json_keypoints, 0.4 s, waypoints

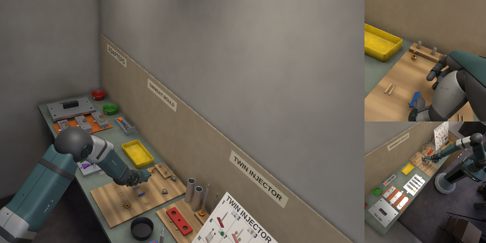R 363 -552 59, 40 -2 -92, -4 -100 0, 24, tips 17 20 106, 16 74 107, 7 44 74. Base. Camera -463 -85 1069, 64 -53 -57, -57 -81 12
{"arm": {"points": [314.9, -550.0, 168.3, 363.9, -529.8, 58.5, 362.4, -574.0, 58.5], "thumb": [16.9, 19.6, 106.4], "index": [16.4, 73.9, 107.4], "middle": [6.6, 43.9, 74.2]}, "base": [0.0, 0.0, 0.000]}

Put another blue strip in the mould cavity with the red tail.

{"arm": {"points": [315.8, -550.2, 167.9, 364.7, -529.8, 58.0, 363.1, -574.1, 58.0], "thumb": [16.8, 18.6, 106.3], "index": [16.2, 73.9, 107.4], "middle": [6.6, 43.9, 74.3]}, "base": [-19.1, 0.0, 0.000]}
